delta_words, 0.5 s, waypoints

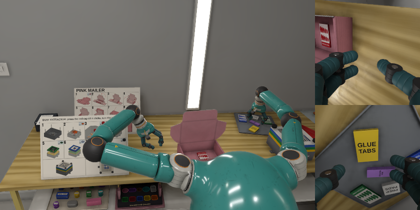R 683 859 1414, 14 97 20, -71 -4 70, 63, tips 0 -40 146, 12 39 146, -12 40 147. L 15 794 1039, 49 87 10, -85 50 -16, 26, tips 0 22 145, 12 -21 146, -12 -21 146. Base. Camera 944, 1 48 88, 100 -3 0

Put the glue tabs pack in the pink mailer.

R right 3 down 68 away 8 tipaway 0 open 1t500500500i500501500m500500500 L right 0t500500500i500501499m500500500 B500500500
